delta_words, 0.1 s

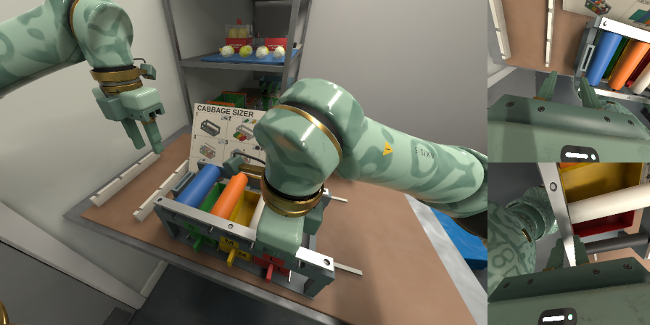R 55 283 133, 0 100 0, 36 0 93, 19. L -215 200 309, 0 100 -1, 94 0 -35, 44. Base. Head 18 39. Camera 460, 0 63 78, 100 0 0

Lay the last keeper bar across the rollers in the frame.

R down 5 tipaway 0 close 19 L right 0 B500500500
